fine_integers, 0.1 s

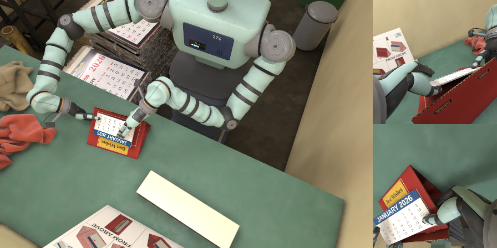R 479 -288 50, -22 97 -9, -28 -15 -95, 6, tips 13 16 106, 16 35 96, 5 34 90. L 475 -161 89, 10 -47 -88, -99 2 -13, 41, tips 12 -33 104, 16 -87 104, 4 -86 104. Base. Camera 749 175 904, -41 -15 -90, -40 92 2
47949,-28757,4975,-16711,781,4035,589,1340,1614,10621,1620,3544,9644,470,3381,9044,47452,-16105,8875,19374,-20429,6160,4056,1156,-3341,10391,1573,-8724,10422,416,-8591,10413,0,0,0

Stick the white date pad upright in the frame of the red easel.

47944,-28785,4923,-16768,762,4053,0,1174,3950,10114,1695,3205,9423,658,2429,8024,47460,-15780,9005,19377,-20443,6151,3892,1297,-3542,10320,1569,-8723,10421,416,-8608,10412,-2,0,-3
